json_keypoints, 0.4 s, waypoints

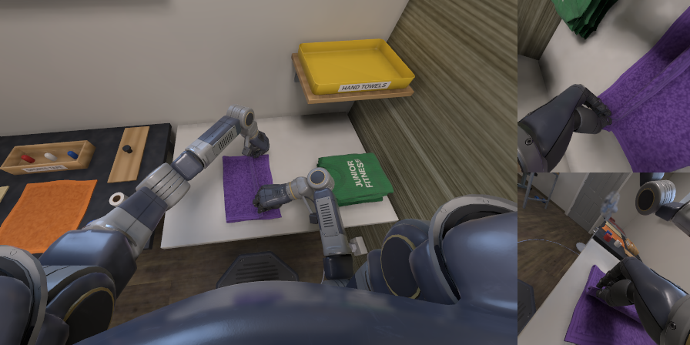R 315 -41 863, 0 34 -94, -1 94 34, 0, tips 15 40 125, 21 53 127, 1 52 126, -12 47 122, -28 49 109. L 561 -35 861, 15 33 -93, -1 94 34, 0, tips 16 -40 125, 22 -54 127, 6 -50 125, -13 -47 122, -28 -49 109. Base. Head -6 60. Camera 100 -7 1510, 49 -5 -87, -11 -99 0
{"right": {"points": [315.2, -81.7, 975.7, 315.1, -50.4, 859.5, 315.0, -31.6, 866.3], "thumb": [15.1, 39.7, 125.0], "index": [21.4, 53.3, 126.5], "middle": [0.9, 52.5, 125.9], "ring": [-12.2, 47.1, 121.8], "little": [-27.6, 49.2, 108.7]}, "left": {"points": [542.9, -75.0, 972.5, 561.1, -25.4, 864.3, 561.2, -44.2, 857.5], "thumb": [16.5, -39.5, 125.1], "index": [21.8, -53.8, 126.6], "middle": [5.9, -49.7, 125.5], "ring": [-12.7, -46.6, 121.7], "little": [-27.6, -49.0, 109.2]}, "base": [0.0, 0.0, 0.000], "head": [-0.106, 1.048]}

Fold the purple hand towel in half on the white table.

{"right": {"points": [314.8, -98.6, 963.9, 314.9, -65.5, 848.1, 314.8, -46.8, 855.2], "thumb": [21.7, 86.3, 96.2], "index": [18.3, 25.0, 111.8], "middle": [4.8, 39.3, 118.1], "ring": [-12.2, 47.5, 121.7]}, "left": {"points": [542.7, -89.4, 960.2, 562.9, -38.2, 853.1, 562.9, -57.0, 846.0], "thumb": [21.5, -85.7, 96.9], "index": [18.4, -25.4, 112.2], "middle": [4.8, -37.0, 118.5], "ring": [-12.7, -46.5, 121.7], "little": [-27.0, -49.3, 109.1]}, "base": [0.0, 0.1, 0.001]}
